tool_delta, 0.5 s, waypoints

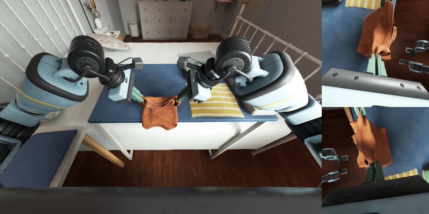R 76 306 293, -42 88 23, 3 -25 97, 4. L -82 306 289, 41 88 22, 0 24 -97, 4. Base. Head 0 52. Camera 1230, 0 78 62, 100 0 0

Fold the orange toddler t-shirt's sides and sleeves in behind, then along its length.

R500501500501500499501 L500500500500500500501 B580500500
